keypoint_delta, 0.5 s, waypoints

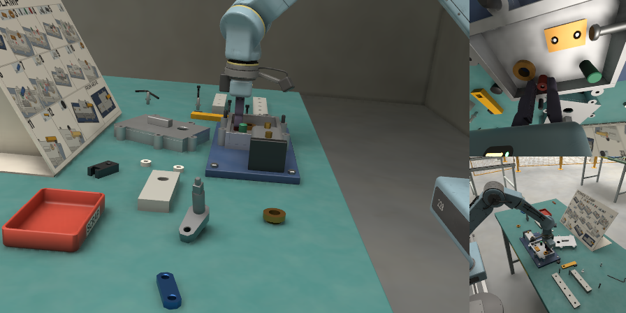R 29 270 1056, 1 100 0, -3 0 -100, 18. Base. Camera 317, 3 31 95, 100 -8 0

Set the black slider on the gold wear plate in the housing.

R494472491498500506501500497 B500500500
